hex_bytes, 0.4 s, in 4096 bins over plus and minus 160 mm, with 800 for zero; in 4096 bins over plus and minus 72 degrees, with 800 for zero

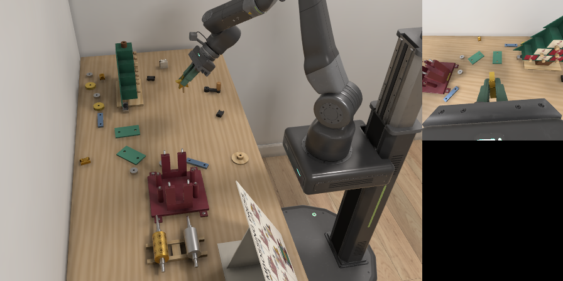R -81 894 1302, -66 71 -24, -34 1 94, 12. Base. Camera 1097, 1 67 74, 100 -2 0

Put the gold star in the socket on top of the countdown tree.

A59AE586162A7FA9E1EA9800800800
